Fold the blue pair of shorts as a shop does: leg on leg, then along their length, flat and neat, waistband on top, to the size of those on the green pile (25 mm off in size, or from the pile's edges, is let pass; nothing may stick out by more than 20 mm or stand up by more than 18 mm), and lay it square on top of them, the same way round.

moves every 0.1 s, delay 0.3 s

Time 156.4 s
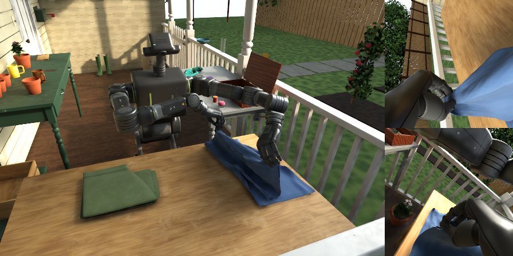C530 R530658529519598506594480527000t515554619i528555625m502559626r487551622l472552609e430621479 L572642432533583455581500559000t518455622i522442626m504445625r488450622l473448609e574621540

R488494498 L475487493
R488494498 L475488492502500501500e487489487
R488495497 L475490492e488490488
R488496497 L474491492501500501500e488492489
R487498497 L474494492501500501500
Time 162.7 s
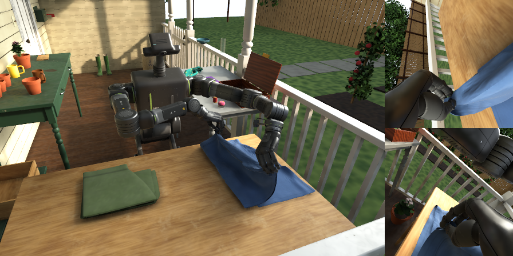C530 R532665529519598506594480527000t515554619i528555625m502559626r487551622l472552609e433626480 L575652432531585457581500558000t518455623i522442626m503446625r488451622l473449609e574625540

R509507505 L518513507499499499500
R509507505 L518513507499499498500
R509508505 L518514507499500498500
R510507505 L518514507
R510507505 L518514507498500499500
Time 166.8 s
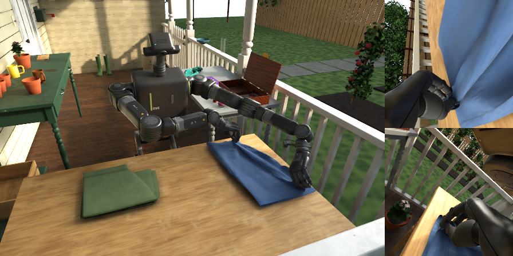C530 R556683537520598506594480527000t515554619i528555625m502559626r487552622l472552609e453640493 L616683445535580451581500558000t521453622i522441626m504451623r488451622l473449609e574637541

Rt504519488m502487494l500501500 L499498501t499472484i497524490m501504498l500499500
R500499502t502505497i493489495m502492497r501502500l500504500 Lt496486493i498515494m501499500r500496500l500496500
R501498502t500488504i494499499m502498499r501505499l500506500 L500497501t494504501i499504498m500493502r500492500l500493500
R501498502t500482505i495502500m502499499r501505499l500506500 L501497501t494510502i499502499m500492502
R502497502t502476506i497506500m501501498r500508499l501507500 L502497502t493516502i499498498m499488502r500491500l500491500
R502497502t503479504i497505499r500507500l500506500 L502497502t494515501i499497499m500490501
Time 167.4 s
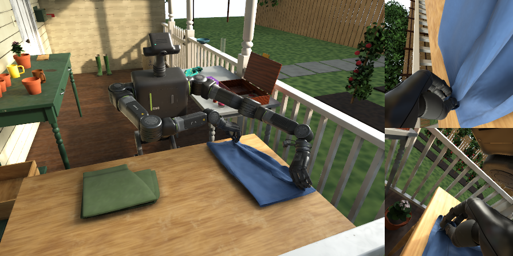C530 R556683537519598506594480527000t513553619i524556626m503560627r487555622l472555609e453640493 L616683445535580451581500558000t521454622i522441626m504449623r488447622l473446609e573637540

R501498502t502486502i498505499m500502499r500507500 Lt497509501m500495501
Rt500497501i499502500m500501500l500502500 Lt500501500m500501500
R499499500t499504500i501499501 Lt502496500i500499500m500501500r500502500l500501500
Rt500511498i501499500r500496500l500497500 Lt502490498i500502500m500502499r500504500l500504500e501505502
Rt501517495i500495498m500497499r500492500l500496500 Lt502486496i500505498m500502498
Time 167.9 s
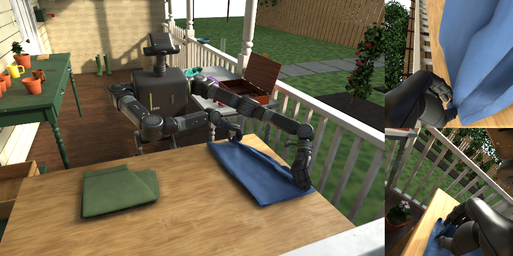C530 R557683538519598506594480527021t516526625i520562625m504561625r488564621l472563609e454640494 L618683445535580451581500558018t514471625i521439625m504437626r488438622l473437609e570634535

Rt501517495i500494498m500495499r500492500l500496500 Lt501487496i500506498m500503499r500503500e500505501
Rt500509497i500496499m500496499 Lt501493498i500504499e498501499
Rt500503500m500499500 Lt500497499i500502500m500501500
Rt500499501i500499500l500499500 Lt500499500l500501500
Rt500498501r500499500 Lt500501500i500501500r500501500e498501499
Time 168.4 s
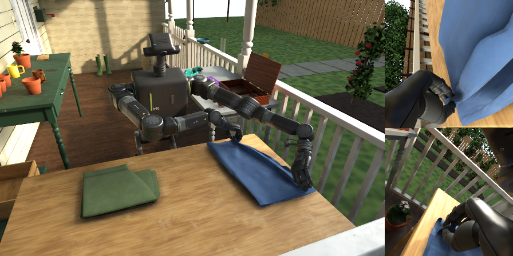C530 R557682538519598506594480527000t516543621i521559624m504558624r488557621l472559609e454640494 L618683445535580451581500558002t516458622i521442624m504440624r488443622l473441609e570635536

Rt500497501i500500501l500499500 L498498503t500502500i500500501e497499497
R501498502t500495501i500502500m500502501r500502500l500502500 L499498503t499504501i500498500m500498500r500498500l500498500e497489497
R503498503t500492502i500504501m500504501r500505500l500506500 L500497504t499509502i500495501m500496501r500493500l500494500e498482497
R505498503t499487502i500508501m500509501r500509500l500510500 Lt499513502i500492500m500493501r500491500l499490500e499487498
R505497503i500507500r500509500l500509500 Li500493501r500491500l500492500e499496500
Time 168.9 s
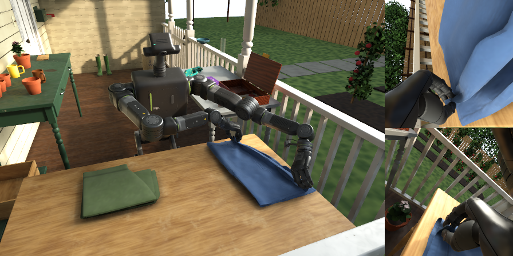C530 R558682538519598506594480527004t516540623i521559625m504558624r488557621l472558609e455640494 L618683445535580451581500558004t516460622i521442625m504440624r488443622l473441609e569634535

Rt500493500i500504500 Ll500495500e499501501
hold
Ll500499500
hold
hold
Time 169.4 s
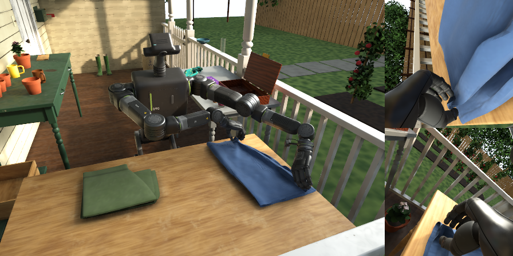C530 R560682539519598506594480527025t515527624i521567625m504567625r488567621l472569609e456639495 L619682446535580451581500558024t515473624i521434626m504434625r488433622l472431609e569630534

hold
hold
L497498503
hold
hold
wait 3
